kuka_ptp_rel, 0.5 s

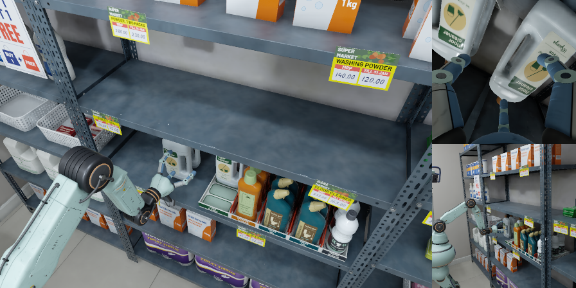R joints 5 49 114 0 -79 -89, 670 -65 140, 100 -10 0, 10 100 0, 125, tips 0 -71 147, 62 35 147, -61 35 147. Torso joints 313. Base. Camera -35 -556 1071, 66 30 -69, 42 -91 0

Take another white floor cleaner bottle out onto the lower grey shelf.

PTP_REL {A1 12.03, A2 1.47, A3 -6.27, A4 -10.64, A5 4.37, A6 3.96}
GRIP(125.8)
